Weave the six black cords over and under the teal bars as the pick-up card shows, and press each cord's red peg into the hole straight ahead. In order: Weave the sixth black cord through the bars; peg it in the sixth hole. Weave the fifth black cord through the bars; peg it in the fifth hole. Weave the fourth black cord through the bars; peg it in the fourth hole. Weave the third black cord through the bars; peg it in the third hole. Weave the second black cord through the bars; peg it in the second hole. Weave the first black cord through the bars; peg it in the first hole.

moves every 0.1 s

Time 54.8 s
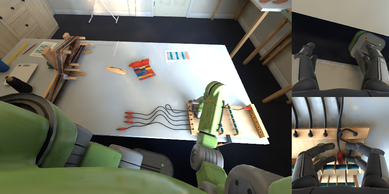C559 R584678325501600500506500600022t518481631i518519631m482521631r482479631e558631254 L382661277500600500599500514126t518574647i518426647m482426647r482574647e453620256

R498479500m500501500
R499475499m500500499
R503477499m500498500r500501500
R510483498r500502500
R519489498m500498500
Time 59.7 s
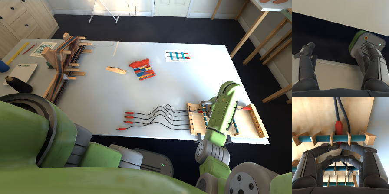C559 R603677324506600500506500600001t518490631i518508631m482506631r482495631e564629258 L382661277500600500599500514126t518574647i518426647m482426647r482574647e453620256

R505489499499501483500t500503499i500496498m500496498r500505497
R503489500499500481500
R502489500499500481500
R503489499499500481500
R505489499499500482500e491499494 Le500501500
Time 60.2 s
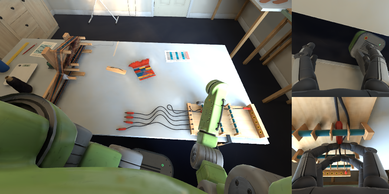C559 R606671324539592498506500600002t518490631i518508631m482506631r482495631e558631255 L382661277500600500599500514126t518574647i518426647m482426647r482574647e453621256

R511487499499500486500
R516487499499499492500
R517490502499494502500
R515494506498488511500
R514497510496480520500
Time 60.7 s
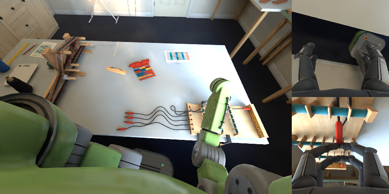C559 R613667326538593500494503600002t518490631i518508631m482506631r482495631e560629256 L382661277500600500599500514126t518574647i518426647m482426647r482574647e453621256

R514497514494472526500
R512497517494466526500
R510498518494463522500
R506498518495460514500t500503498i500495497m500494497r500506497
R501498517497457507500i500494496m500493496r500507496
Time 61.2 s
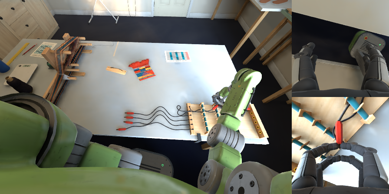C559 R617667335501600500434501575002t518490631i518508631m482506631r482495631e574617270 L382661277500600500599500514126t518574647i518426647m482426647r482574647e452621256

R496499515499456502500t500504497i500493496r500508495
R494499512501456500500t500505497m500492496
R492499508501455500500
R492499504500455500500
R491499500500456500500
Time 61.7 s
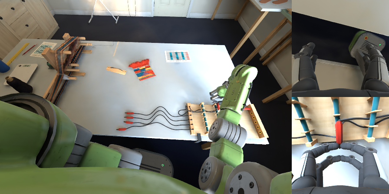C559 R614667340500600500400500504001t518490631i518508631m482506631r482495631e575613274 L382661277500600500599500514126t518574647i518426647m482426647r482574647e453621256

R490500496500456500500
R491500492501456500500
R493499489501456500500
R495499485501456501500
R498498482501457503500
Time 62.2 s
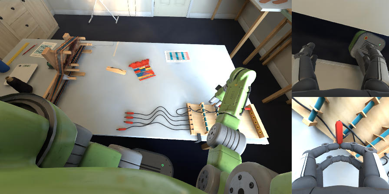C559 R610667335499600501427500431001t518490631i518508631m482506631r482495631e572612269 L382661277500600500599500514126t518574647i518426647m482426647r482574647e453621256

R502497480504460509500
R505495481506464514500
R508495481507467518500
R509494483507470521500
R509494485506476519500
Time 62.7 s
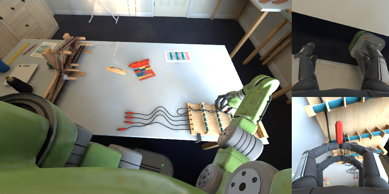C559 R612664326469595504480497402001t518490631i518508631m482506631r482495631e579607266 L382661277500600500599500514126t518574647i518426647m482426647r482574647e452621256

R506495488505482515500
R503497493503489509500
R501498497
R499499498500499501500t500503498i500495497m500494497r500506497
R499499499t500502499i500496498m500496498r500505498
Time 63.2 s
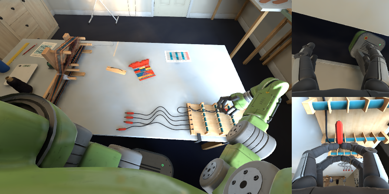C559 R613663324458591502494500400002t518490631i518508631m482506631r482495631e585602267 L382661277500600500599500514126t518574647i518426647m482426647r482574647e452621256

hold
Rr500505497
R500500500
R503505499501500505500
R508510498501500511500e520504508
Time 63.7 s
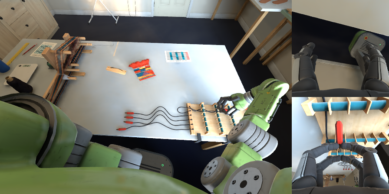C559 R614665324453588503494500400002t518490631i518508631m482506631r482495632e587602268 L382661277500600500599500514126t518574647i518426647m482426647r482574647e453621256

R513512497501500511500
R515511498501500507500
R514508498500500500500
R509508498500500495500
R506508499500500490500
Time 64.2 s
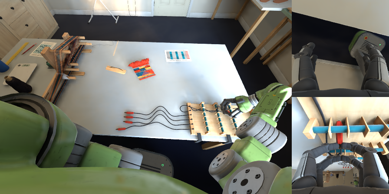C559 R620669323449586503494500400002t518490631i518508631m482506631r482495632e595602271 L382660277500600500599500514126t518574647i518426647m482426647r482574647e452620256

R505509499500500486500
R503509499499500483500
R501508500499500482500
R501507500499500482500
R501507499499500482500
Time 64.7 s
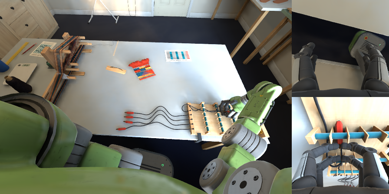C559 R623674323478597501494500400002t518490631i518508631m482506631r482495632e585609267 L382660277500600500599500514126t518574647i518426647m482426647r482574647e452620256

R501507499499500483500
R503507499500499483500
R505505499500499487500
R506503499500500492500
R505501499500500496500t500500499i500500498m500500498r500501498
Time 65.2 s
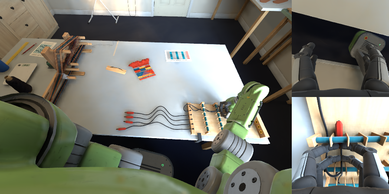C559 R626676323500600500494500400002t518490631i518508631m482506631r482495632e577615263 L382660277500600500599500514126t518574647i518426647m482426647r482574647e452620256

Rt500494500i500507499m500507499r500492499
Rt500491501i500511499m500512499r500487499
Rt500492500i500512500m500511500r500487500
Ri500510500
hold
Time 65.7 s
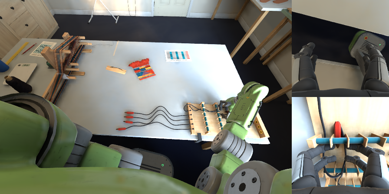C559 R626677323501600500494501400023t518481631i518520630m482518630r482481631e576615263 L382660277500600500599500514126t518574647i518426647m482426647r482574647e452620256

Ri500504501
R500498499m500501500
R499489500i500501501
R498479500
R499475500i500498500
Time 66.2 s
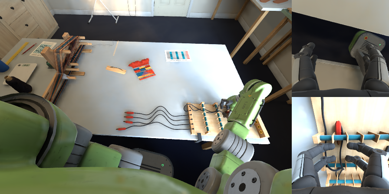C559 R625671323501600501495501400026t518481630i518523631m482519630r482480631e576614263 L382660277500600500599500514126t518574647i518426647m482426647r482574647e452620256

R503477499i500497500
R510483499
R519490498
R530496498
R537499498
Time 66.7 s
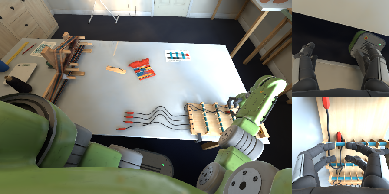C559 R635665323500600500494500400023t518481630i518520631m482519630r482480631e581609266 L382660277500600500599500514126t518574647i518426647m482426647r482574647e452620256

R535500497
R526500497
R514500498
R505499499
R501499499
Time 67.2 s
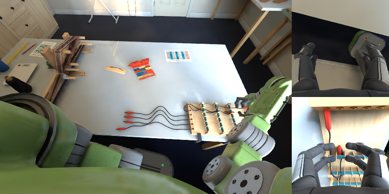C559 R645665322500600501495501400023t518481630i518520631m482519630r482480631e589606268 L382660277500600500599500514126t518574647i518426647m482426647r482574647e452620256

hold
hold
R499512501
R499523502499499500500
R498525502
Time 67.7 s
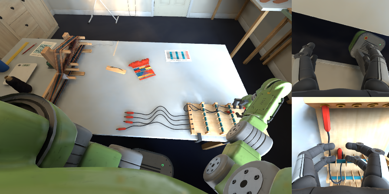C559 R645672323500600499495499400023t518481630i518520631m482519630r482480631e589608269 L382660277500600500599500514126t518574647i518426647m482426647r482574647e452620256

R499519502500499500500
R499515500
R499510500
R500505499
hold
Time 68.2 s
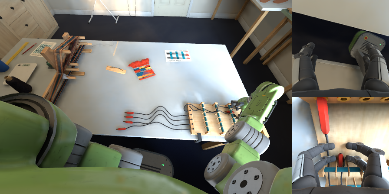C559 R644678323500600499496499400023t518481630i518520631m482519630r482480631e589610270 L382660277500600500599500514126t518574647i518426647m482426647r482574647e452620256

hold
Rt500502500i500497500m500497500r500503500
Rt500504500i500495500m500495500r500505500
Rt500504500i500495500r500505500
Rt500504500i500495500m500495500r500505500
Rt500503500i500495500m500495500r500505500
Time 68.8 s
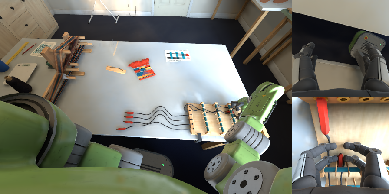C559 R644678323500600500496500400013t518485631i518514631m482514631r482486631e589610269 L382660277500600500599500514126t518574647i518426647m482426647r482574647e452620256

Rt500503500i500495500m500495500r500505500
Rt500503500i500495500m500499500r500500499
Rt500504500i500495499m500500499r500500499
Rt500504500i500495500m500500499
Rt500504500i500495500
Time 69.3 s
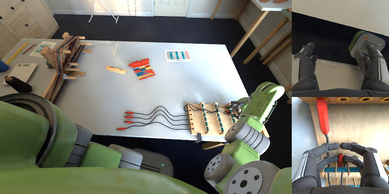C559 R644678323500600500496500400000t518491631i518507631m482514631r482486631e589610270 L382660277500600500599500514126t518574647i518426647m482426647r482574647e452620256

Rt500504500i500495500
Rt500504500i500495500
Rt500504500i500494500
Rt500505499i500495499
Rt500505499
Rt500506498
Rt500507498
R500499499500500499500t500504496i500492495m500496498r500504498
R502495498500501494500t500505495i500489493m500493497r500507497
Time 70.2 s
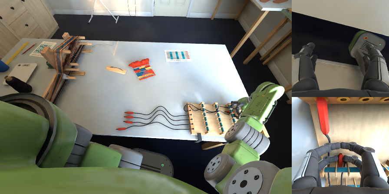C559 R644678323501600500496500400000t518495633i518506634m482513631r482486631e589611269 L382660277500600500599500514126t518574647i518426647m482426647r482574647e452620256

R504491498500502489500
R503490497499502485500i500489494
R502490497499501482500t500506496i500489494m500494497r500506497
R501491497499500481500
R501490498499500481500t500505497i500492495m500496498r500504498
